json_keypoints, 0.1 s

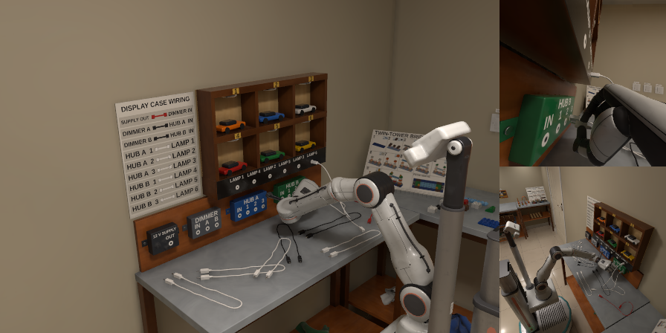R 773 -240 84, 54 -59 -60, -8 -74 66, 0, tips 25 51 154, 26 80 157, 9 64 89, -14 62 79, -31 60 71. Base. Camera -475 1135 835, 72 -62 -31, -66 -75 -4
{"arm": {"points": [707.8, -169.0, 155.5, 773.8, -232.3, 77.1, 772.2, -247.2, 90.4], "thumb": [25.2, 51.4, 154.2], "index": [25.7, 80.3, 156.8], "middle": [9.1, 64.4, 88.9], "ring": [-14.5, 61.6, 78.8], "little": [-31.4, 59.7, 71.4]}, "base": [0.0, 0.0, 0.000]}

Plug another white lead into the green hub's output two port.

{"arm": {"points": [711.3, -166.9, 148.0, 781.4, -230.8, 73.8, 778.7, -246.0, 87.2], "thumb": [26.6, 58.8, 151.0], "index": [26.7, 72.4, 152.7], "middle": [9.1, 64.4, 88.2], "ring": [-15.0, 61.4, 79.2], "little": [-31.2, 59.6, 71.2]}}
